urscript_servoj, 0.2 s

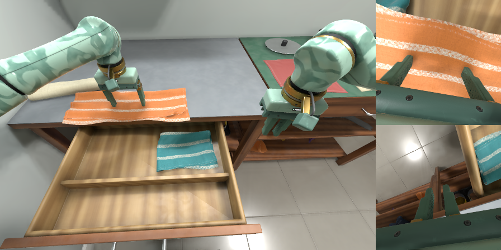R joints 106 59 -80 126 -128 119 -143, 465 -243 831, 0 0 -100, 18 98 0, 18. L joints 102 31 -78 80 122 -119 87, 635 184 797, 0 0 -100, 2 100 0, 92. Torso joints 137. Base. Head -3 52. Camera 242 -4 1158, 61 -3 -79, -5 -100 0
servoj([1.8526, 1.0309, -1.3985, 2.1960, -2.2292, 2.0775, -2.5013]) # right
rq_move(212) # right
servoj([1.7733, 0.5387, -1.3634, 1.3946, 2.1302, -2.0734, 1.5219]) # left
rq_move(42) # left
set_torso([0.137])
set_base([0.000, 0.000, 0.0000])
set_head([-0.0532, 0.9076])

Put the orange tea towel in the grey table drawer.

servoj([1.7648, 0.5397, -1.3627, 1.3967, 2.1195, -2.0652, 1.5170]) # left
set_base([0.000, 0.000, -0.0001])
set_head([-0.0521, 0.9074])
